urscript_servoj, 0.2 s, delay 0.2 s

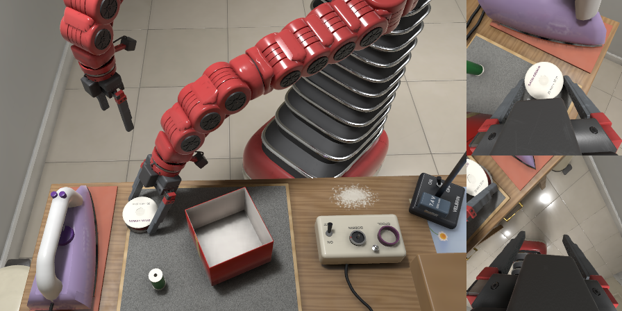R joints 20 29 -15 3 -1 -33 11, 715 -138 119, 0 0 -100, 0 -100 0, 80. L joints 20 24 -19 2 -16 -17 8, 811 48 28, 52 -11 -85, -21 -98 0, 80. Torso joints 638. Camera 995 512 878, -41 -41 -82, -69 72 -1
servoj([0.3451, 0.5096, -0.2695, 0.0502, -0.0211, -0.5779, 0.1906]) # right
rq_move(0) # right
servoj([0.3459, 0.4128, -0.3319, 0.0299, -0.2800, -0.2900, 0.1367]) # left
rq_move(0) # left
set_torso([0.638])

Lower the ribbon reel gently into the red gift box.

servoj([0.3419, 0.5102, -0.2669, 0.0490, -0.0197, -0.5770, 0.1895]) # right
servoj([0.2997, 0.4290, -0.3031, 0.0131, -0.2376, -0.2771, 0.1360]) # left
